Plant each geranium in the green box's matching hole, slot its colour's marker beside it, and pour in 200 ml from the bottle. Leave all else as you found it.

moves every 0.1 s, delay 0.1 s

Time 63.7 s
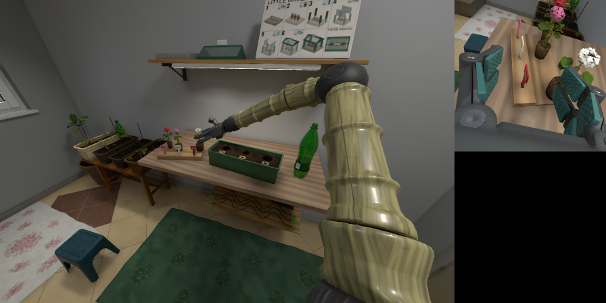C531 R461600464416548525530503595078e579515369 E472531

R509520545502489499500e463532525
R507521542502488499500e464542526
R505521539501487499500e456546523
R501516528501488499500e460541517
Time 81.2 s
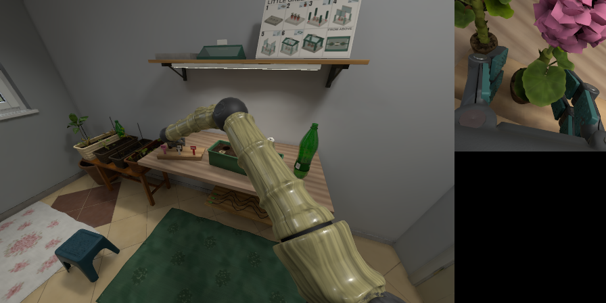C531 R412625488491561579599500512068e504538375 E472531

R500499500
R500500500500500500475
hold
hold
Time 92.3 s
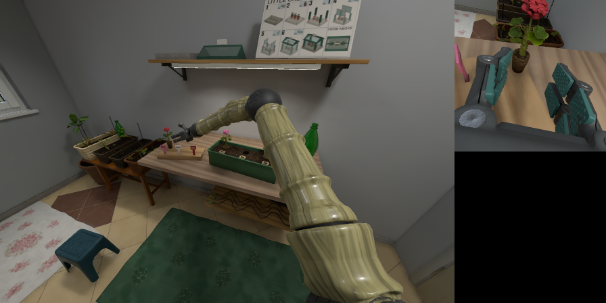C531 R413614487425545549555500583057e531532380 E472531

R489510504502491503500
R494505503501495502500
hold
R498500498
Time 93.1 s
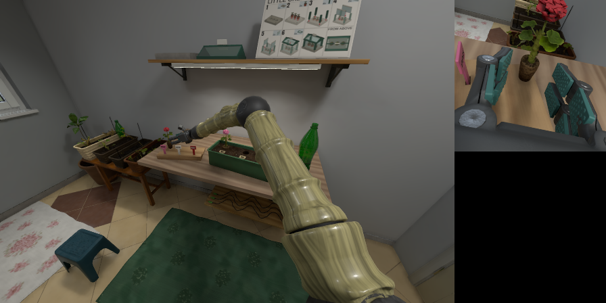C531 R409618488418541541545500589057e523538381 E472531

Re481490491
Re480492491
Re481493492
hold
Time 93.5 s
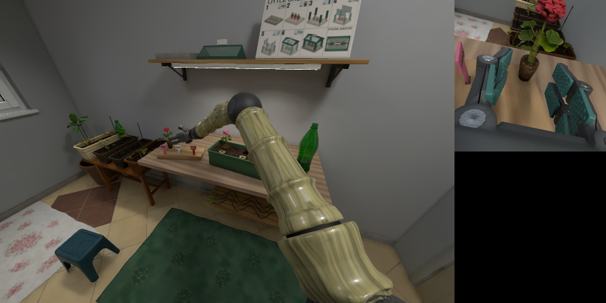C531 R409617489418541541545500589057e515535378 E472531

hold
R501500500
hold
hold
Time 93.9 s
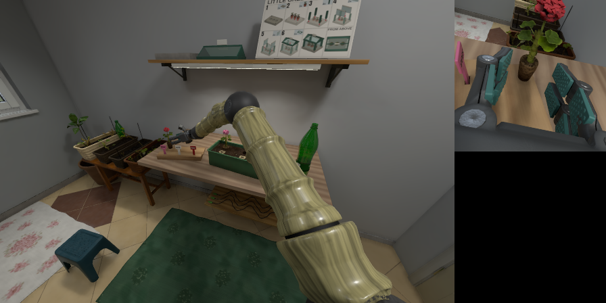C531 R409618489418541541545500589057e512534377 E472531

R490504504
R481509510
R475513512
R475512512
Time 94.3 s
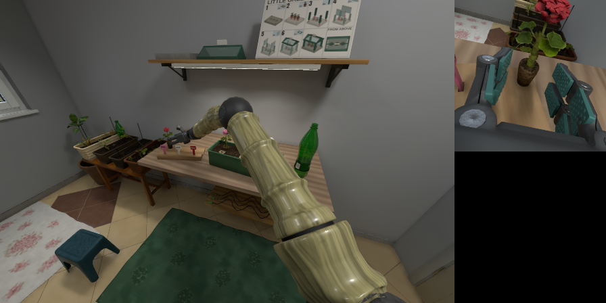C531 R404620491418541541545500589057e508538377 E472531

R480508510
R484506508
R488505507
R489505504
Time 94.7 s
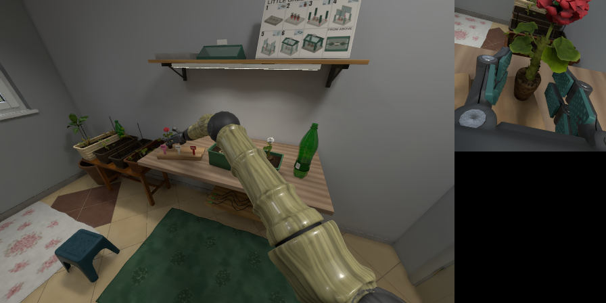C531 R396624496418541541545500589057e498550377 E472531

R493503502
hold
hold
R500499500500500500476
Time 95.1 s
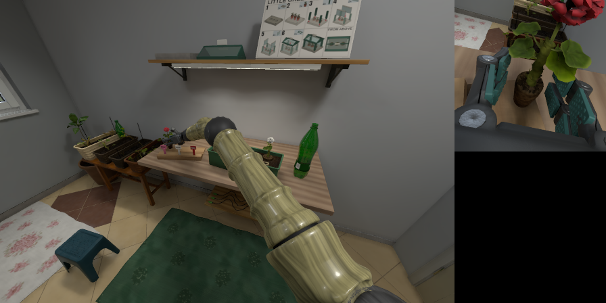C531 R393625497418541541545500589057e495555376 E472531

R501499500
hold
hold
hold
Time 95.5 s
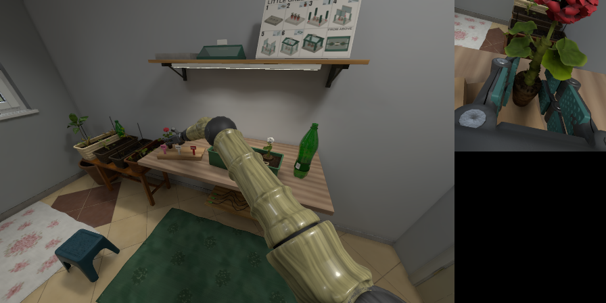C531 R393625497418541541545500589036e495554376 E472531

hold
R500492500500501500500
R502484499500502500500
R510478494500504500500
R521479489500506500500
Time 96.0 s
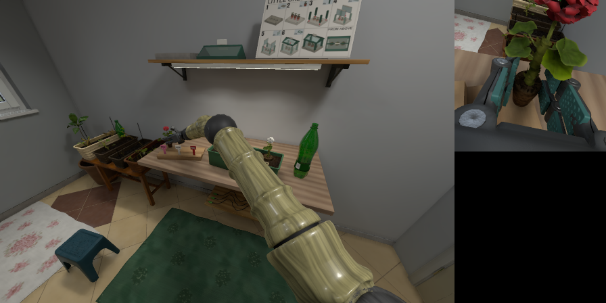C531 R394623497419541542546500589036e495551376 E472531

R533477483500505500500e539450498
R540478478500503499500e549450498
R542478475500502499500
R542480474
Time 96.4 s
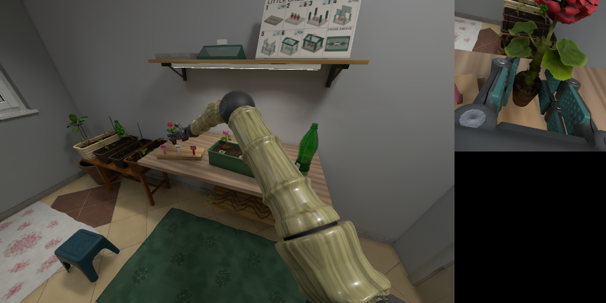C531 R407612490423541549553500585036e512530375 E472531

R543481474499500500500
R544482474
R546483474499501500500e544467485
R546483474500502500500e541468482
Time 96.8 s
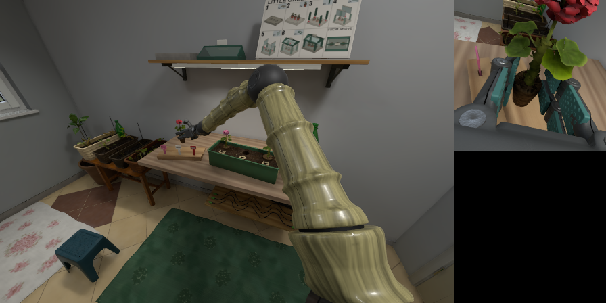C531 R426604479423541550555500584036e532514371 E472531

R545484473500504500500e531466478
R544485471500505500500e519462472
R542487470499506499500e494456464
R542488471499508499500e472454456
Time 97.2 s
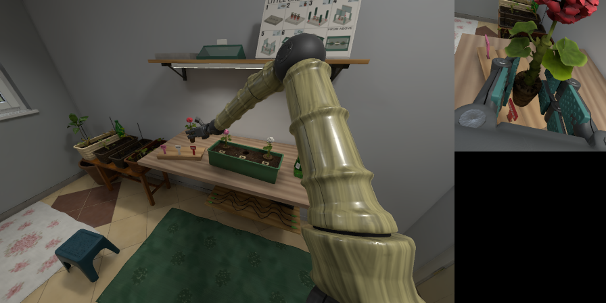C531 R446597467426540554559500580036e546498361 E472531

R543488471500510499500e471459456
R544490470500512500500e479465459
R546492472500514500500e480470461
R547495474500515499500e477475462
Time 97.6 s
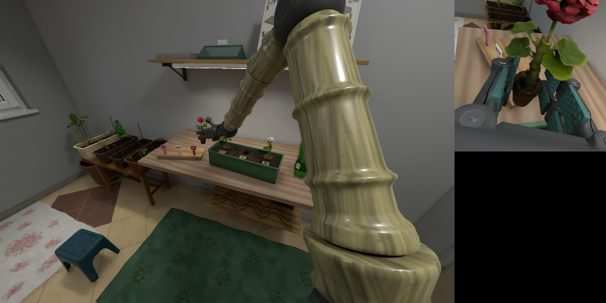C531 R466592454435541564570500571036e537480343 E472531

R548497477500516499500
R551498482501518500500e453487467
R553501491501518500500e432498471
R554504498500519500500e429509480
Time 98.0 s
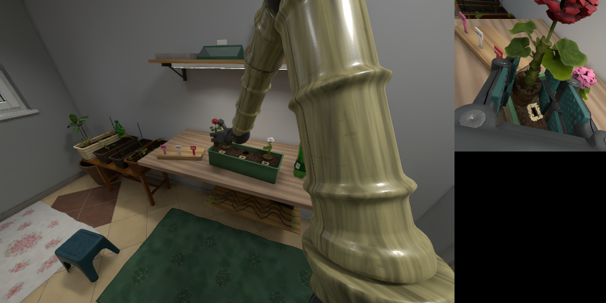C531 R487591444452541578585500552036e524471327 E472531

R554506504500519500500e447514492
R554508509501519499500e468515504
R554512512501518499500
R547515512501517500500
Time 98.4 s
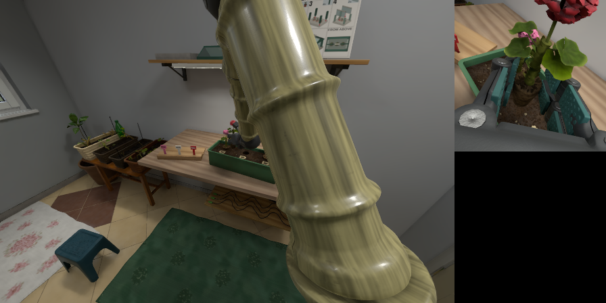C531 R511594444475541588596500528036e504475323 E472531

R533516509501513500500
R521516506500508499500
R511510503500504499500e493510509
R504503501e498504503
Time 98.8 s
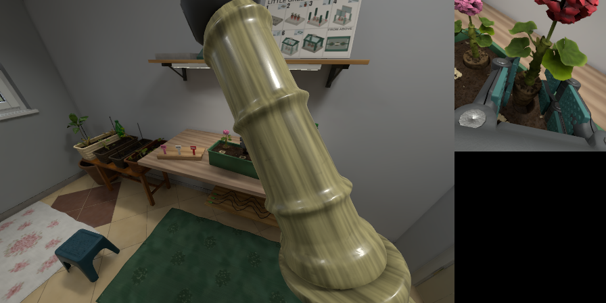C531 R527601448491541591600500510036e498482330 E472531

R501499500e498501500
Re498501500
R499499500500501500500
hold
